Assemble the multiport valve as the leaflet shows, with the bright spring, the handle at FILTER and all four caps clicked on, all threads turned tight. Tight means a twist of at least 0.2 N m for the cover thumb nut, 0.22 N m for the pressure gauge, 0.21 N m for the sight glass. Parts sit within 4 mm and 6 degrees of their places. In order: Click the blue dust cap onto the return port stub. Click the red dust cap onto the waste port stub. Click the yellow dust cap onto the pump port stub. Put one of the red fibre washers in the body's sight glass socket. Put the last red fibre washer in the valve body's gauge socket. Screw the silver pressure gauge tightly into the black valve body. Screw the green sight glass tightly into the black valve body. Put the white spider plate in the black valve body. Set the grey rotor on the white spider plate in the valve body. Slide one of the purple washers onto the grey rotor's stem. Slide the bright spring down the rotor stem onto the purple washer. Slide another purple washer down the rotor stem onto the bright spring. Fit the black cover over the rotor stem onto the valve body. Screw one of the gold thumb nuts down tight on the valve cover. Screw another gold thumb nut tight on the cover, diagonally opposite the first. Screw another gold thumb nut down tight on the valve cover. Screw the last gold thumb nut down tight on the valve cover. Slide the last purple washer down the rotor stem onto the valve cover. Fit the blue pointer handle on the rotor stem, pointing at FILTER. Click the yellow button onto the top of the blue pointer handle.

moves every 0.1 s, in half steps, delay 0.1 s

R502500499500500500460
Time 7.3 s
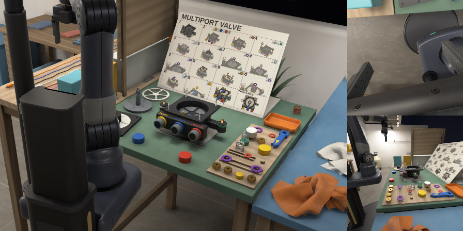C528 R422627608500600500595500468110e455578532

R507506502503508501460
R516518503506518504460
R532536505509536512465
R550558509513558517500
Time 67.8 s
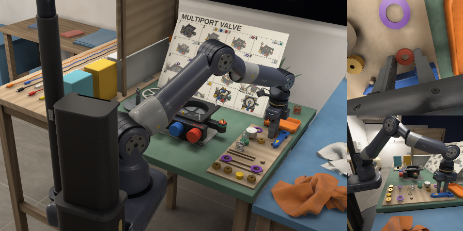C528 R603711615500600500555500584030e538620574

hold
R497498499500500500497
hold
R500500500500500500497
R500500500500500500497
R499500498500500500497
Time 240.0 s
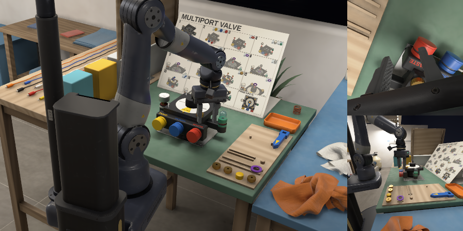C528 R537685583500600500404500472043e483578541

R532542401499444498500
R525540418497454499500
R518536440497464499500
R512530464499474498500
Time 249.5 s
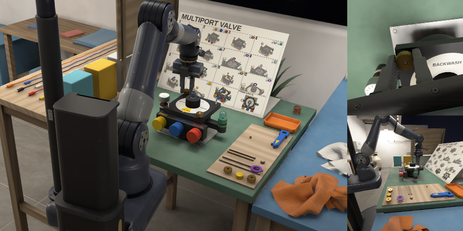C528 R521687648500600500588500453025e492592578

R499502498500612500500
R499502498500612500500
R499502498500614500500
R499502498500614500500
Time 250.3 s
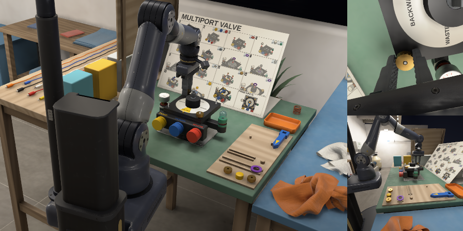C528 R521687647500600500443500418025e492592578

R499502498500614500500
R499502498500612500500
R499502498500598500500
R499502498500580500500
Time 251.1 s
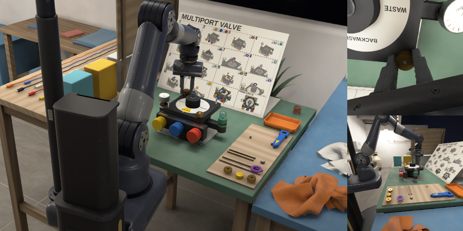C528 R520687647500600500401500515025e492592578

R499502498500500500510
R499502498500500500508
hold
hold
R501498497500476500500
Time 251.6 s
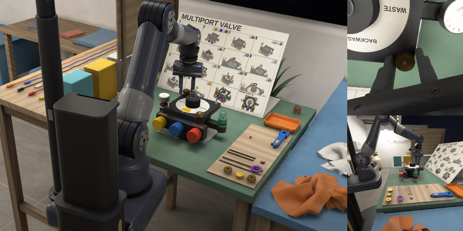C528 R520687647500600500401500515033e492592578

R502496499500430500500
R500496500500400500500
R499498498500390500500
R499498498500386500500
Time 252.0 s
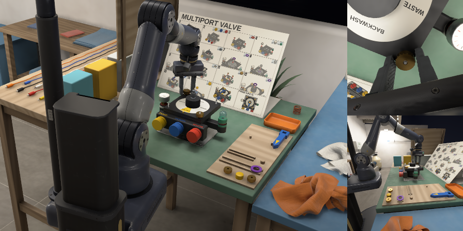C528 R520687647500600500404500471033e492592578

R499498498501386502500
R500500500501388502500
R502500499500388500500
R501498497500388500500
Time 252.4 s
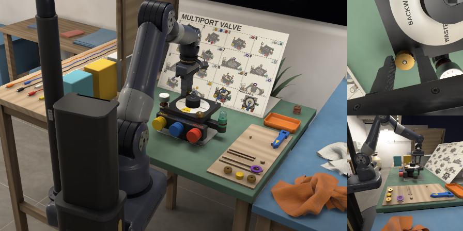C528 R520687648500600500459500409033e492592578

R499498498500388500500
R499498498500388500500
R499500498500388500500
R501500497501388502500
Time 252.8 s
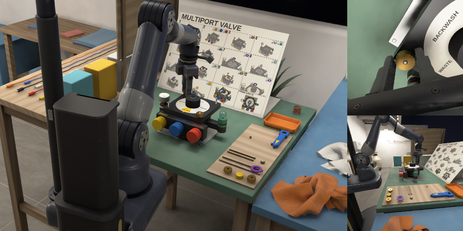C528 R520687648500600499541499409033e492592578

R501498497501388502500
R501498497500388500500
R499498498500388500500
R499500498500386500500
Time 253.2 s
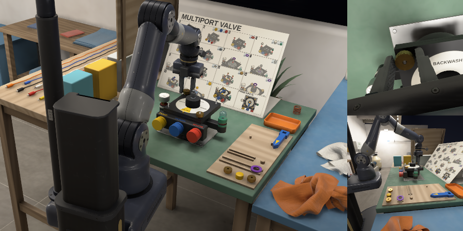C528 R521687647500600500595500469033e492592578

R499500498502388499500
R499498498500388500500
R499498498500388500500
R502500499500390500500
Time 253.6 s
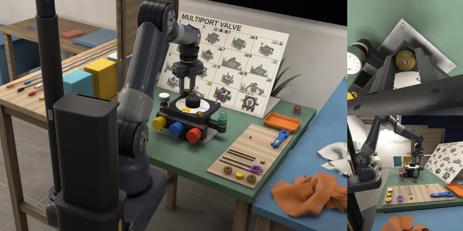C528 R520687647500600500586500552033e492592578

R502498499500388500500
R499498498500388500500
R499498498500388500500
R499500498500390500500
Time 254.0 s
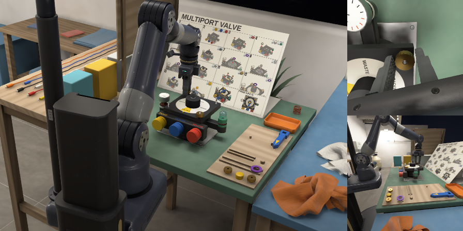C528 R520687648500600499518501598033e492592578

R501500497501390502500
R501498497501394502500
R499498498502408499500
R499498498502436499467
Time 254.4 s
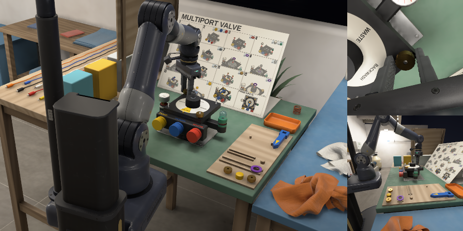C528 R521687647500600499441500580033e492592578

R499498498500470500500
hold
hold
R500500500500526500500
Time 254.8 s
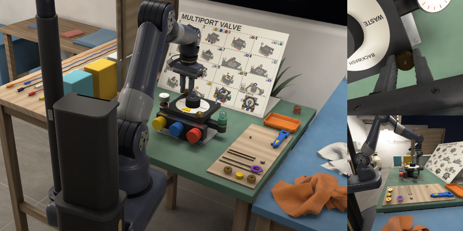C528 R520687647500600500419500559026e492592578

R502500499500572500500
R502500499500602500500
R502500499500612500500
R502500499500612500500
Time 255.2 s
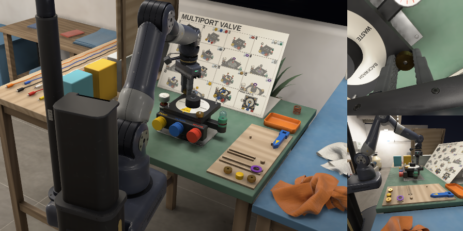C528 R520687647500600500454500589026e492592578

R501500497500614500500
R501500497500614500500
R501500497500612500500
R501500497500614500500
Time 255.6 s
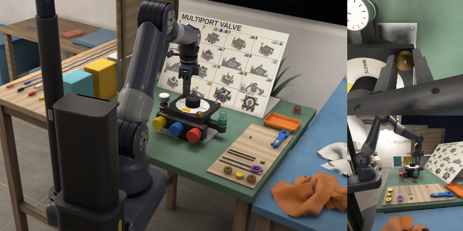C528 R520687648500600500535500594026e492592578

R501500497500610500500
R501500497500612500500
R501500497500612500500
R500500496500614500500
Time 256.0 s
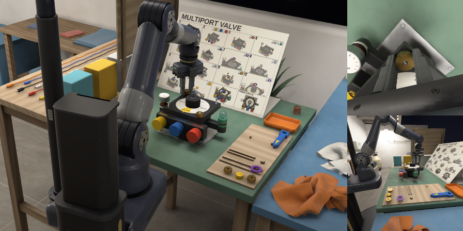C528 R520687648500600500593500536026e492592578

R500500496500614500500
R499500496500612500500
R499500496500612500500
R499500496500610500500
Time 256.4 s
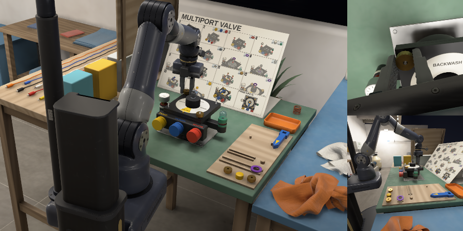C528 R521687648500600500588500453026e492592578

R499500496500612500500
R499500496500614500500
R499500496501610502500
R499500498501612502500
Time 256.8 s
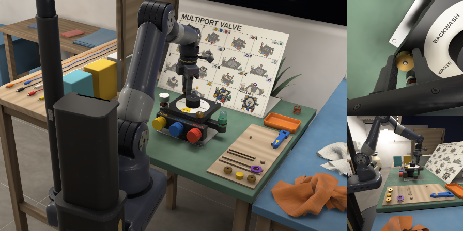C528 R521687648500600500524500403026e492592578

R499500498500612500500
R497500499500614500500
R497500499500614500500
R497500499500612500500
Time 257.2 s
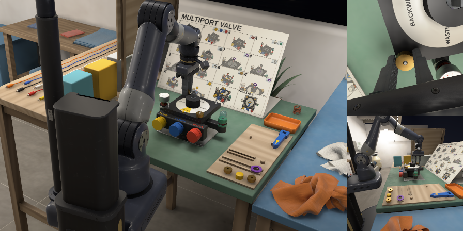C528 R521687647500600500443500418026e492592578

R499500498500612500500
R499500498500604500500
R500500500500590500500
R500500500500564500500
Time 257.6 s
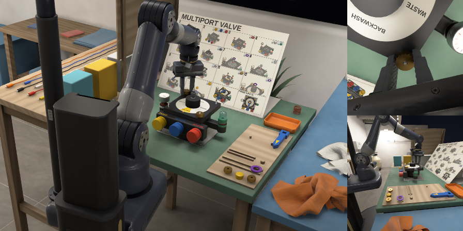C528 R521687647500600500401500486026e492592578

R500500500500530500500
R500500500500508500500
hold
hold
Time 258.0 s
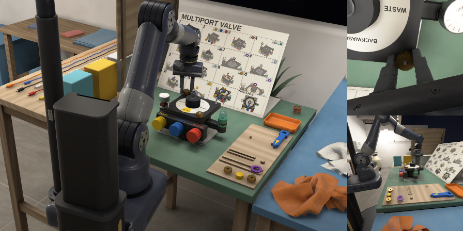C528 R520687647500600500401500515026e492592578

R500500500500500500510
R500500500500500500507
hold
hold
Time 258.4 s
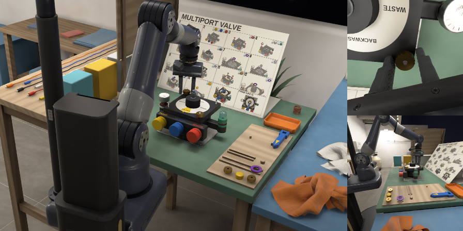C528 R520687648500600500401500516033e492592578

R499498498500474500500
R499498498500428500500
R501498497500398500500
R501498497500390500500
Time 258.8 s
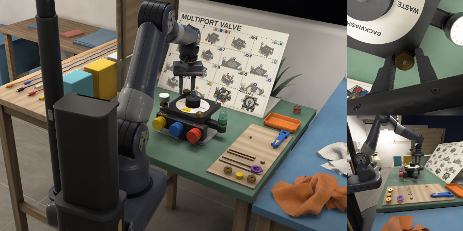C528 R520687648500600500402500480033e492592578

R501498497501388502500
R499498498501388502500
R499500498500390500500
R499500498500388500500
